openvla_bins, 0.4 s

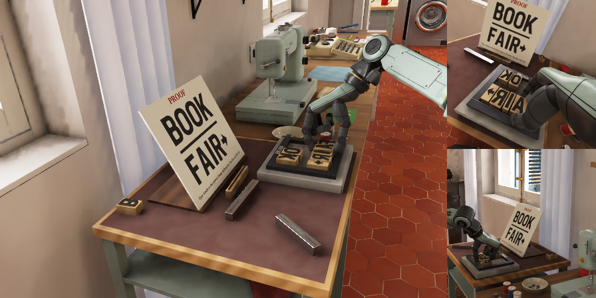R 262 -10 959, 0 99 15, -91 -6 41, 28, tips 20 24 148, 19 87 149, 8 54 76, -14 52 68. Base. Camera 484, -6 -90 -44

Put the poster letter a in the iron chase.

128 128 128 128 128 128 60 128 118 130 127 138 130 128 128 128 128 128 128 128 128 128
